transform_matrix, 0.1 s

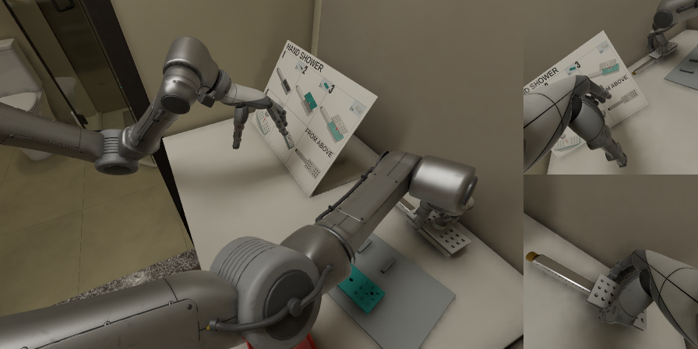R 892 -273 34, 1 7 -100, 99 -14 0, 52, tips 13 17 134, 26 85 135, 7 85 135, -11 46 60. L 652 68 172, 6 -11 -99, -98 19 -8, 104, tips 9 10 133, 25 -112 135, 6 -113 135, -11 -113 131. Base. Camera 387 -381 565, 36 61 -71, 84 -55 -5
right matrix: 0.141 0.990 0.007 0.892 0.988 -0.141 0.070 -0.273 0.070 -0.003 -0.998 0.034; gripper: 0.052; thumb: 0.013 0.017 0.134; index: 0.026 0.085 0.135; middle: 0.007 0.085 0.135; ring: -0.011 0.046 0.060
left matrix: -0.200 -0.978 0.059 0.652 -0.975 0.193 -0.109 0.068 0.096 -0.079 -0.992 0.172; gripper: 0.104; thumb: 0.009 0.010 0.133; index: 0.025 -0.112 0.135; middle: 0.006 -0.113 0.135; ring: -0.011 -0.113 0.131
base: 0.000 0.000 0.000

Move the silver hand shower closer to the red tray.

right matrix: 0.140 0.990 0.008 0.890 0.988 -0.140 0.071 -0.273 0.072 -0.002 -0.997 0.061; gripper: 0.037; thumb: 0.016 0.053 0.124; index: 0.024 0.066 0.132; middle: 0.007 0.067 0.130; ring: -0.011 0.047 0.060
left matrix: -0.200 -0.978 0.059 0.652 -0.975 0.193 -0.111 0.068 0.097 -0.080 -0.992 0.173
